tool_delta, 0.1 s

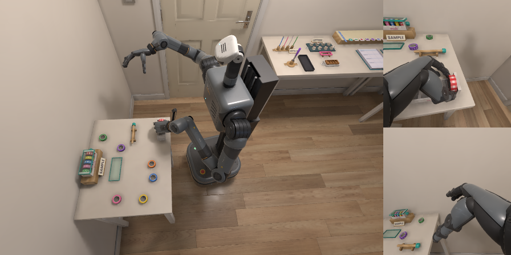R -308 818 880, -28 61 -74, -96 -21 20, 96, tips 17 -13 122, 29 106 124, 6 107 125, -18 107 121. L -160 1067 657, -6 79 61, 97 -9 22, 23, tips 17 -18 124, 26 -71 125, 6 -45 64, -14 -42 56. Base. Camera 1105, 3 86 51, 100 -3 0

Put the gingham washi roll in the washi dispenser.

R500500500 L496499505500500500485t503485498i499516496m500500500r500500500 B500500500
